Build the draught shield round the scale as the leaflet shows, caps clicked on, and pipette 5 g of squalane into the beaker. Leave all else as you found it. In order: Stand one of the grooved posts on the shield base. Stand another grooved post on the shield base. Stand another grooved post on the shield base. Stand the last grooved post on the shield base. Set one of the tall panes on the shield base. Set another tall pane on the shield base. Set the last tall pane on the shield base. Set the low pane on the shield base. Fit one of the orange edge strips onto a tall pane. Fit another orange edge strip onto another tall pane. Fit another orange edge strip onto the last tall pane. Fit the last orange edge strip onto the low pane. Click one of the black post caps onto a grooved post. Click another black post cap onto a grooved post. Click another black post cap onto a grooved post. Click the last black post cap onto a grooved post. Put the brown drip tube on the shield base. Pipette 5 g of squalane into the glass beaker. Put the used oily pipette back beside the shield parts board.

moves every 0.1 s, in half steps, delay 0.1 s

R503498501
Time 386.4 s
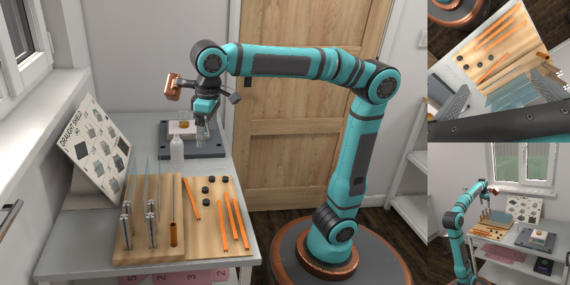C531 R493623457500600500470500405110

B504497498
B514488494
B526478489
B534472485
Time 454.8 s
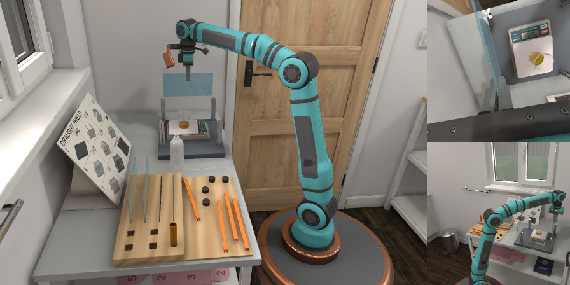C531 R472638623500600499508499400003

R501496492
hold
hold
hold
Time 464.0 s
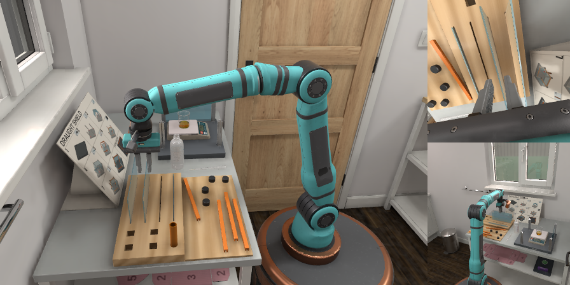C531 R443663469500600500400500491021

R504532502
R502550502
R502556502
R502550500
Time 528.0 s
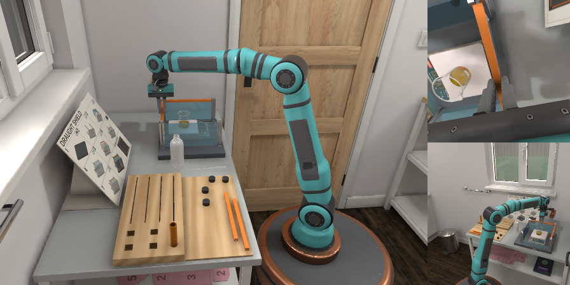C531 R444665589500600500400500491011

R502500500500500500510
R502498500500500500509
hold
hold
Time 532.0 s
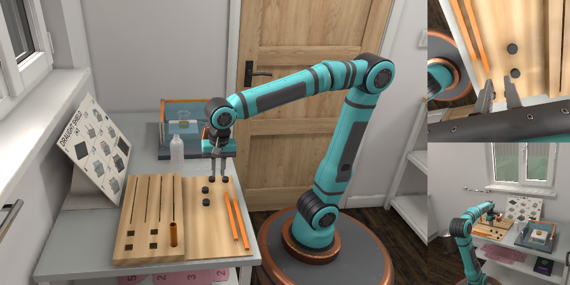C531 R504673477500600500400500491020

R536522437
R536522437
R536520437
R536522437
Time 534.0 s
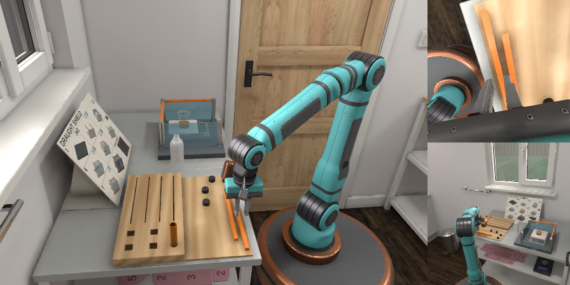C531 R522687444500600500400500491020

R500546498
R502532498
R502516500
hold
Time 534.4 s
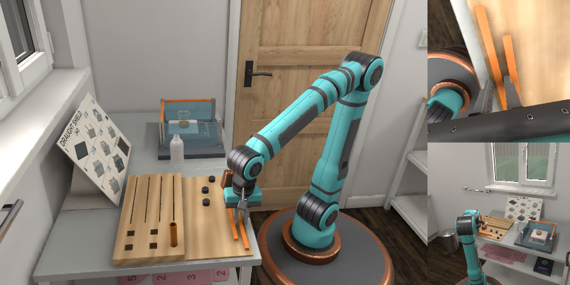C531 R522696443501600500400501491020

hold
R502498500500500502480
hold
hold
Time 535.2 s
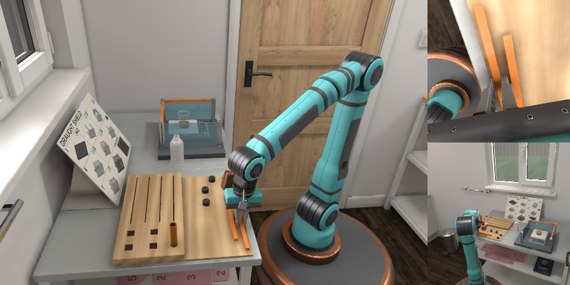C531 R522696443500600500400500491011

hold
R502498502
hold
hold
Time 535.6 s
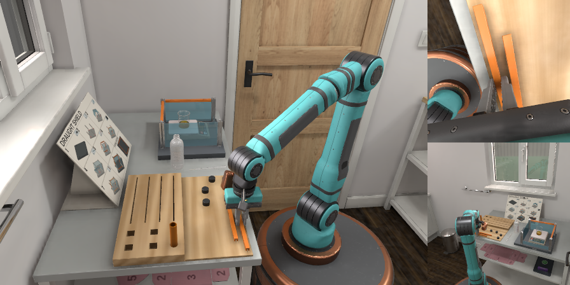C531 R522696443500600500400500491011

hold
R502484502
R499468506500498500500
R494446522500492500500
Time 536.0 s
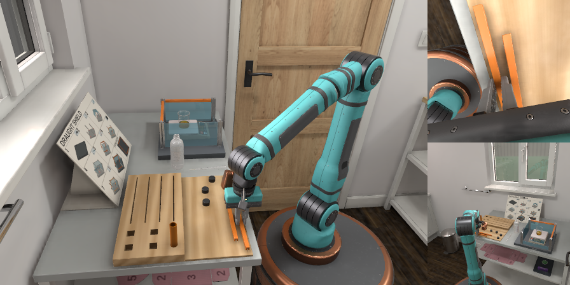C531 R522695444500600500400500491011

R486434541500484500500
R476432570500474500500
R467436590500466500500
R465440603502460500500
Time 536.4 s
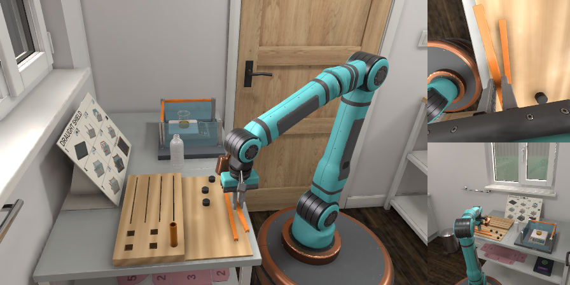C531 R517682455500600499403500476011

R462442606502460500500
R462442607502460501500
R462442608502460501500
R463442608502458501500
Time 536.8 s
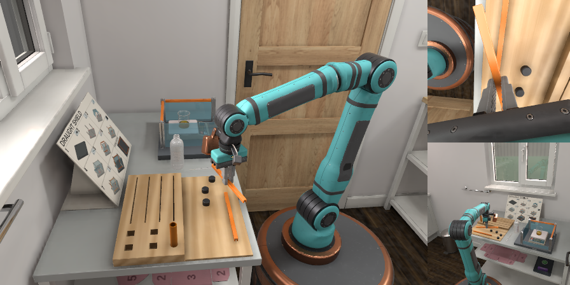C531 R510671474501600499412500452011

R462442607502458501500
R462444608502460501500
R460444608502460501500
R460452610502458501500
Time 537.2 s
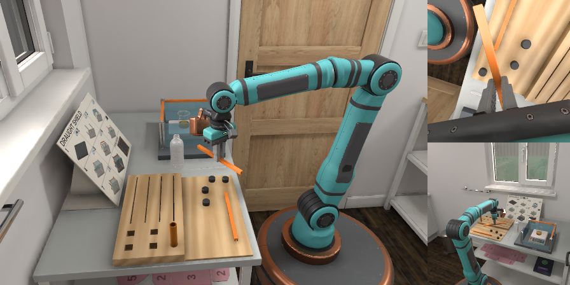C531 R504663491500600499426500433011

R460460611501456501500
R459474616501456501500
R458484617503456500500
R457492619503456501500
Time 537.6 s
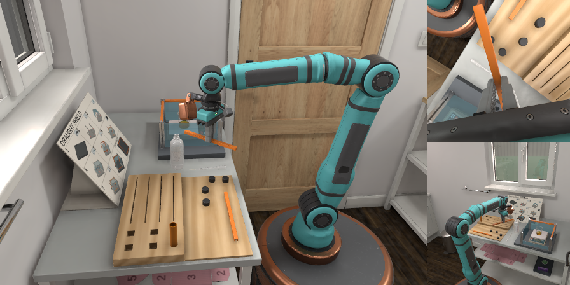C531 R496656512500600499447499415011

R457494617503456501500
R457494617500454500500
R457494617500454500500
R458496618502456499500
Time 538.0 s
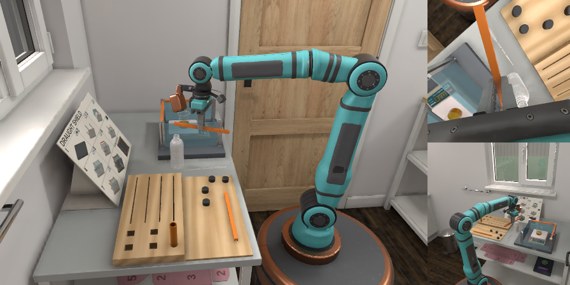C531 R487655536500600499477499403011

R458496617502456501500
R461502608502458502500
R467512594502464500500
R477522563502476500500
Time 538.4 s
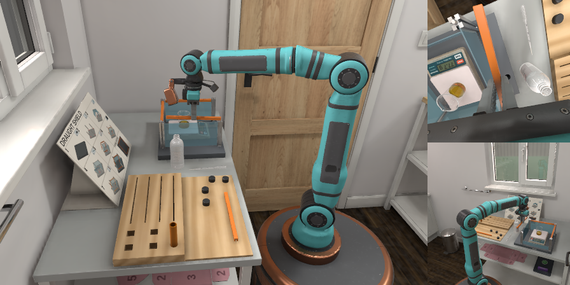C531 R479655556500600499503499400011

R489526532
R497518510500496500500
hold
hold
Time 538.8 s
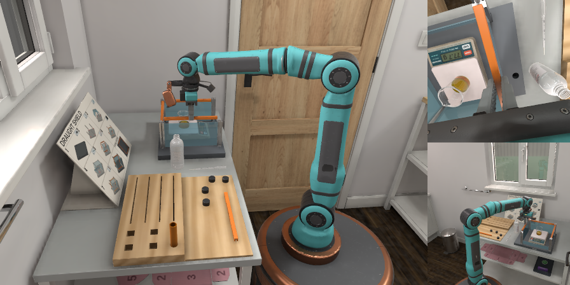C531 R478659561500600500509500400011

hold
hold
hold
hold
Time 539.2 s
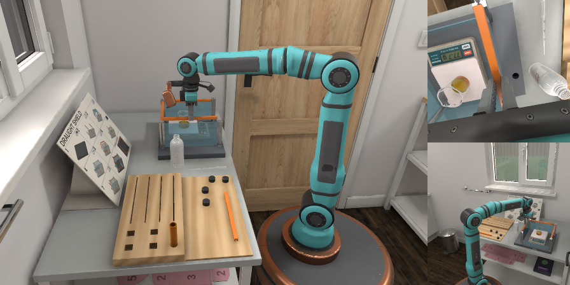C531 R477659561500600500509500400011

hold
R502496498
hold
hold
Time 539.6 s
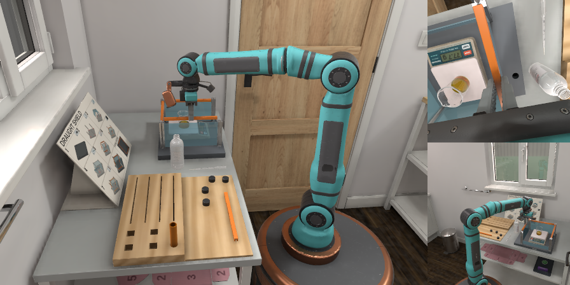C531 R478659560500600500508500400011

hold
R502500498
R502502498
R502506498
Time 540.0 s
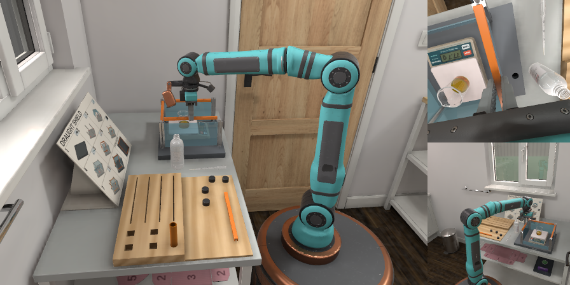C531 R478659560500600500508500400011

R502508500
R502510500
R502510500
R502510500
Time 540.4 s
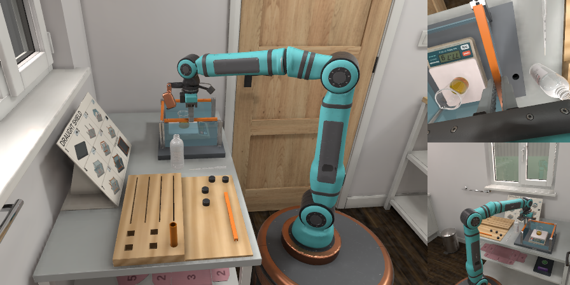C531 R478661560500600500508500400011

R502508500
R500508498
R500508498
R502510498
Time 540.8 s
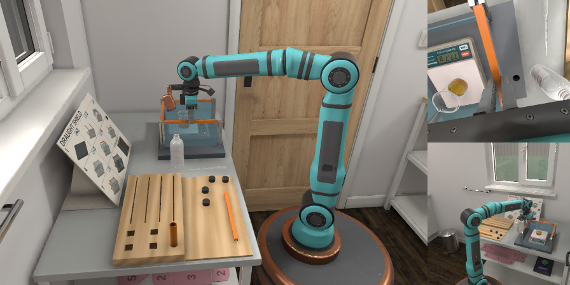C531 R478663560500600500508500400011

R502510500
R502508500
R502504500
hold
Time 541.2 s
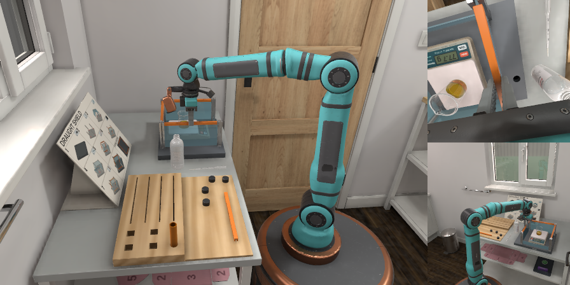C531 R477665560500600500508500400011

R502502498
hold
hold
R502500500500500500510
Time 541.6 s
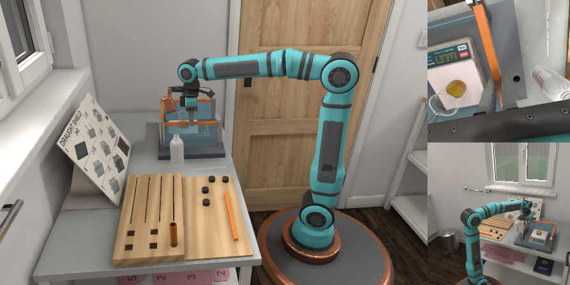C531 R478665560500600500508500400011

R502498500500500500509
hold
hold
hold
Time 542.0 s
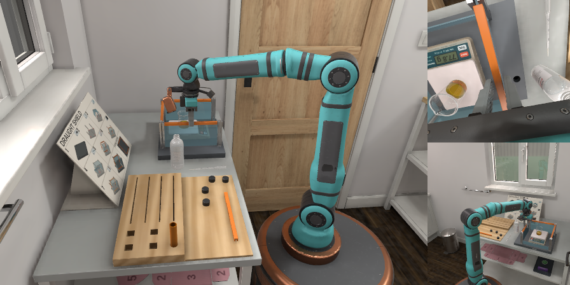C531 R478665560500600500508500400020

hold
R502480498
R505466490500504500500
R513458465500514500500
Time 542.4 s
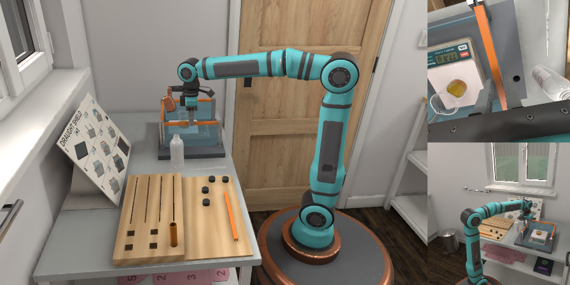C531 R478664560500600500508500400020

R523466438500526500500
R530482417500534500500
R532500412500536500500
R530512416500534500500
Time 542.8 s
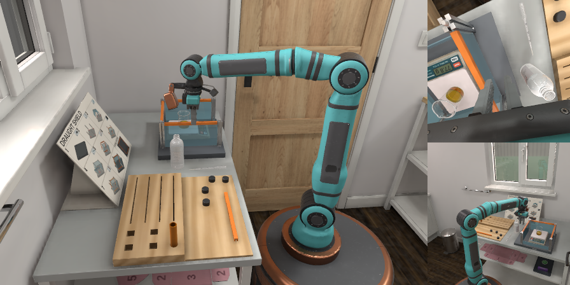C531 R482659549500600500492500400020

R528516424500532500500
R526518429500530500500
R526518431500530500500
R525516433500530500500
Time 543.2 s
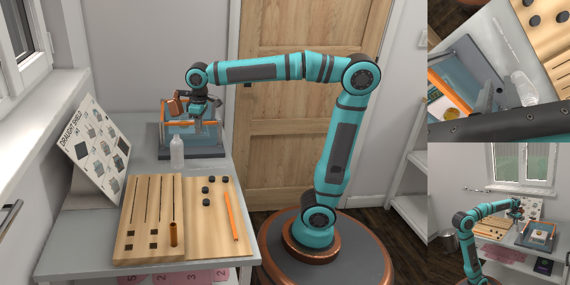C531 R486662535500600500471500404020

R524516433498528501500
R524516433498528501500
R525516432498528501500
R525516432500528500500
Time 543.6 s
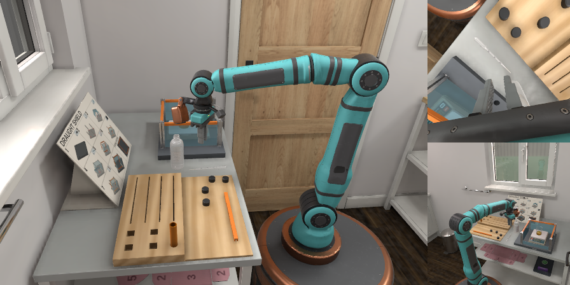C531 R491666522500600500454500411020

R524518432500528500500
R524518432500528500500
R525516433498528501500
R526516434498528501500
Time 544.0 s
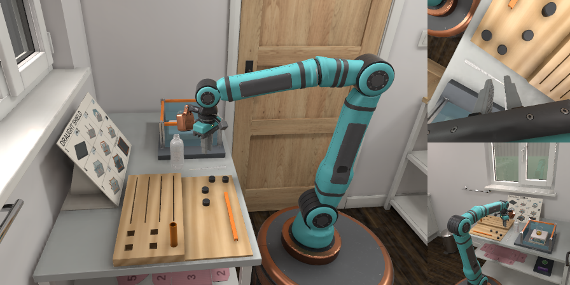C531 R495670508500600500437500422020

R525516433500528500500
R525516432500528500500
R525516434500530500500
R526516434499530501500
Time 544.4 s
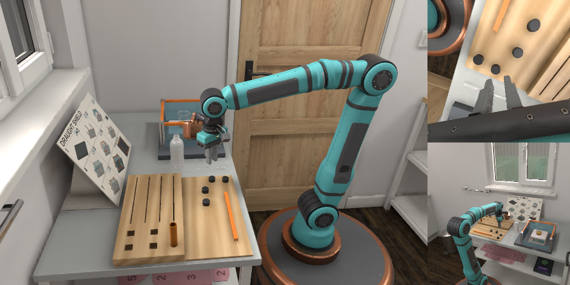C531 R499673497500600501425500434020

R526516433497528500500
R525516431498528499500
R522516433498528499500
R524518432500528500500
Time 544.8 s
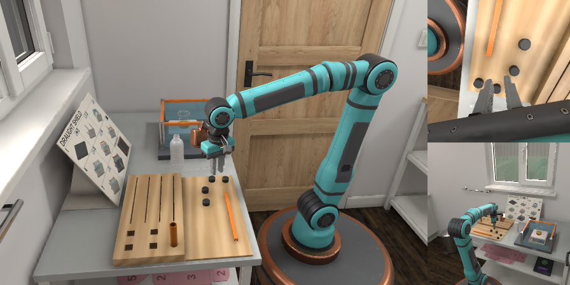C531 R503676485500600500414500449020

R526518434500528500500
R527518433500528500500
R525516435498528499500
R525516432497528501500
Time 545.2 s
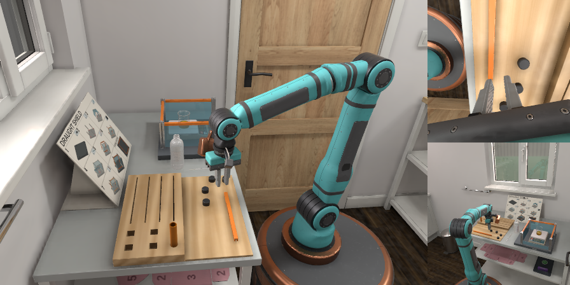C531 R508680471500600501405500468020

R525516434497528501500
R525516435500528500500
R523516440500526500500
R518512452498520500500
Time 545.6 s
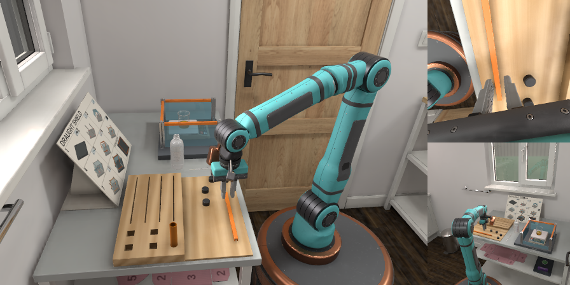C531 R512683458500600501401500485020

R513506468498514500500
hold
hold
R502498500
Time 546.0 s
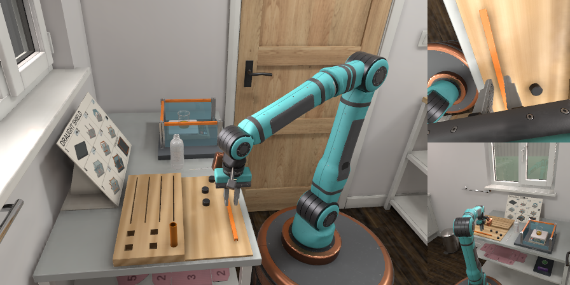C531 R514685454500600500400500491020

hold
hold
R502498500
R502500498
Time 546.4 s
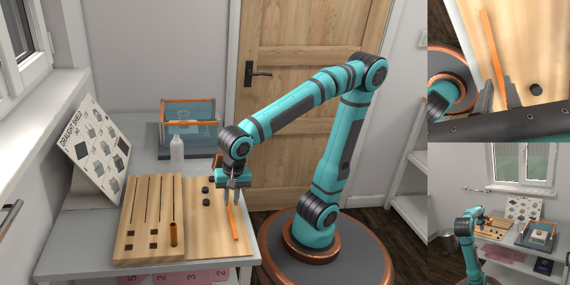C531 R514685454500600500400500491020

R503508488
R504520476
R504538472
R504548476
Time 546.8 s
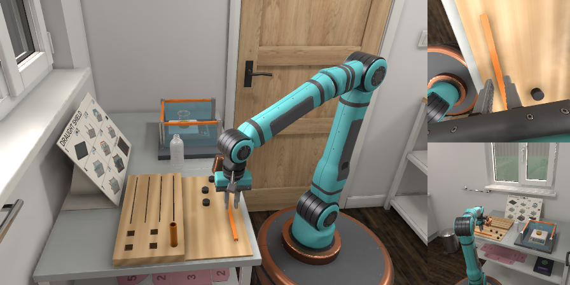C531 R514688451500600500400500491020

R503546486
R505534494
R504518498
hold
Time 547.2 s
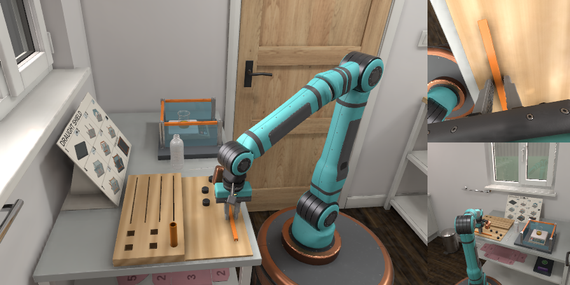C531 R514696449500600500400500491020

hold
R502498502500500500480
hold
hold
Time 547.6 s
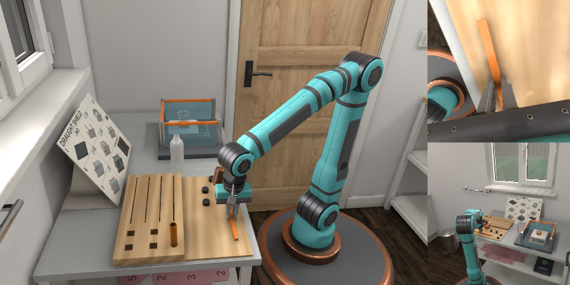C531 R514696449500600500400500491011

hold
hold
hold
hold
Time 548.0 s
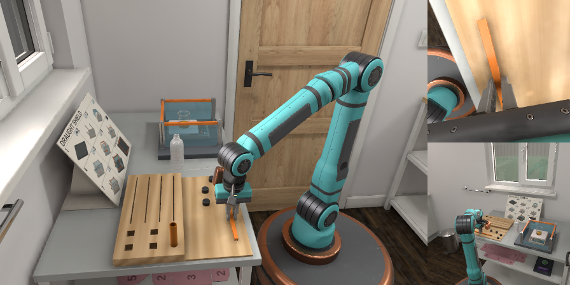C531 R514696449500600500400500491011

hold
hold
R502498502
hold
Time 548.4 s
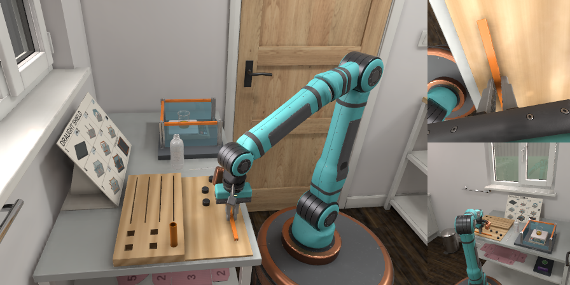C531 R514696449500600500400500491011

hold
hold
R502482502
R501464508
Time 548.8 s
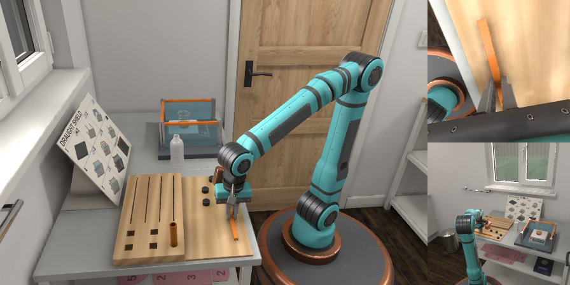C531 R514695449500600500400500491011

R499442532
R499432560
R498432590
R497440606
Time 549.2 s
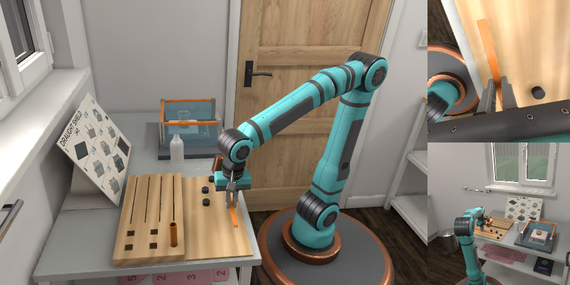C531 R514684459500600500400500491011

R496444614
R494446616
R494446618
R494446618
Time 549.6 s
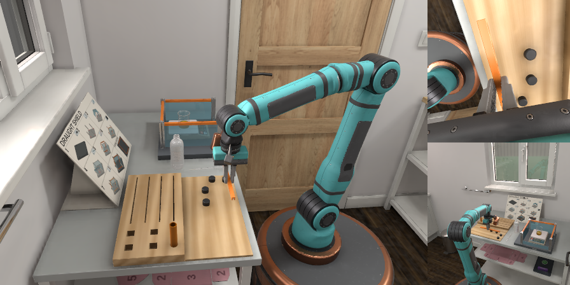C531 R513676477500600499400500491011

R496446618
R496446618
R494446618
R496448616
